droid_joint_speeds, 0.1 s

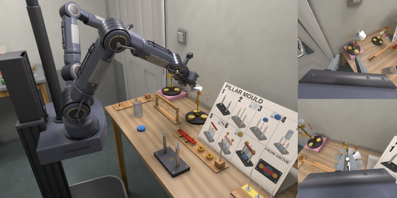R joints 2 31 6 94 12 17 132, 625 -129 241, 61 40 -69, 55 -83 0, 11. L joints 32 8 -1 97 38 45 94, 508 395 309, 68 -32 -66, -43 -90 0, 50. Torso joints 534. Camera 123 -1080 699, 24 86 -45, 95 -30 -6

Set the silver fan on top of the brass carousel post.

[-0.29, 0.33, -0.21, -0.47, -0.03, 0.12, 0.19, 0.94, 0.00, -0.01, 0.00, 0.01, 0.00, 0.00, 0.00, 0.54, 0.000]
